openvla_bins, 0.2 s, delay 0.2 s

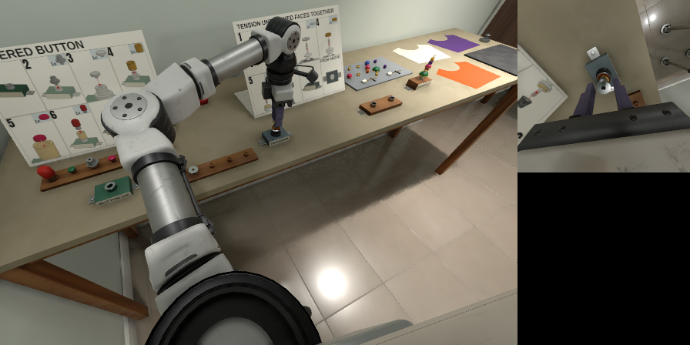R 55 -165 670, 1 64 77, 18 76 -63, 33. Base. Camera 1351, 0 -64 -77

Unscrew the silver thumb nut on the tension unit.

128 128 128 128 181 192 76 128 128 128
